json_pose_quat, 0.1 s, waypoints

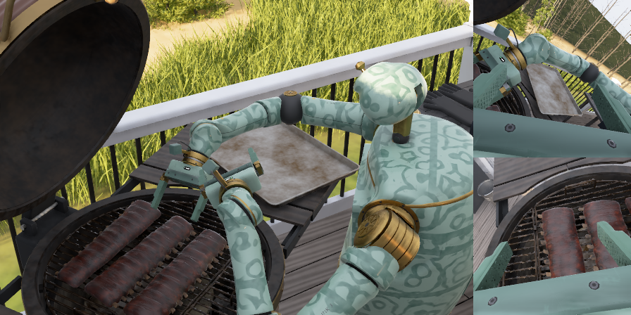R 561 62 199, 17 76 -63, 97 -24 -2, 110. L 407 106 385, 38 -92 -7, -85 -38 37, 110. Camera 58 1274 1155, 23 -82 -52, -97 -26 -2
{"right": {"position": [0.561, 0.062, 0.199], "rotation": [0.275, -0.713, -0.551, -0.334], "gripper": 0.110}, "left": {"position": [0.407, 0.106, 0.385], "rotation": [0.478, 0.676, -0.283, 0.484], "gripper": 0.110}}

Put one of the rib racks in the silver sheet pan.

{"right": {"position": [0.560, 0.070, 0.189], "rotation": [0.246, -0.728, -0.560, -0.308]}, "left": {"position": [0.407, 0.105, 0.384]}}
